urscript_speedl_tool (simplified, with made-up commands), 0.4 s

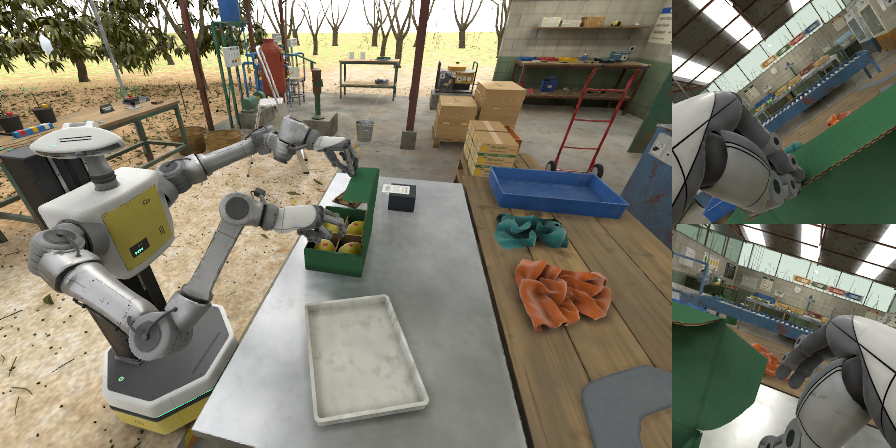R -23 455 648, 54 80 26, 84 -50 -19, 56, tips 13 15 134, 25 87 135, 7 87 135, -11 43 71. L 47 403 930, 52 85 -12, -83 53 19, 0, tips 18 -46 133, 26 -54 136, 7 -51 134, -11 -44 67. Base. Camera 679, 0 55 84, 100 1 0

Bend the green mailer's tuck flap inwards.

right: speedl(in_tool([0.000, 0.000, 0.001, 0.00, 0.00, 0.00]), a=5)
right: rq_move(118)
right: set_thumb([0.000, 0.000, 0.000])
right: set_index([0.000, 0.000, 0.000])
right: set_middle([0.000, 0.000, 0.000])
right: set_ring([0.000, 0.000, 0.000])
left: speedl(in_tool([-0.012, -0.003, -0.049, 0.00, 0.00, 0.00]), a=5)
left: rq_move(255)
left: set_thumb([-0.007, 0.034, 0.004])
left: set_index([0.004, -0.038, 0.007])
left: set_middle([0.002, -0.035, 0.006])
left: set_ring([0.000, 0.002, 0.005])
set_base([0.000, 0.000, 0.000])
